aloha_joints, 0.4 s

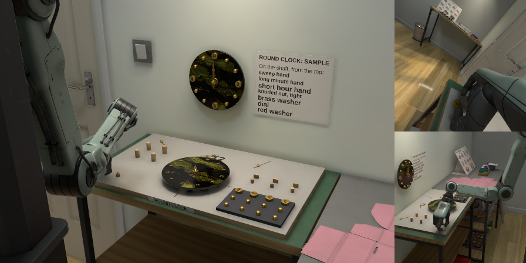R joints -3 8 92 34 -81 -61, 552 147 880, 1 3 -100, 44 90 3, 18, tips 22 30 129, 23 83 130, 8 52 89, -13 49 79. Torso joints 768. Base. Camera -572 -467 1517, 90 22 -38, 23 -97 -2
[-0.050, 0.132, 1.611, 0.591, -1.406, -1.068, 0.16, 0.022, 0.030, 0.129, 0.023, 0.083, 0.130, 0.008, 0.052, 0.089, -0.013, 0.049, 0.079, 0.768, 0.000, 0.000, 0.000]

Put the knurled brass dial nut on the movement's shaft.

[-0.050, 0.129, 1.571, 0.595, -1.368, -1.094, 0.16, 0.022, 0.030, 0.129, 0.023, 0.082, 0.130, 0.008, 0.052, 0.089, -0.013, 0.049, 0.079, 0.768, 0.000, 0.000, 0.000]
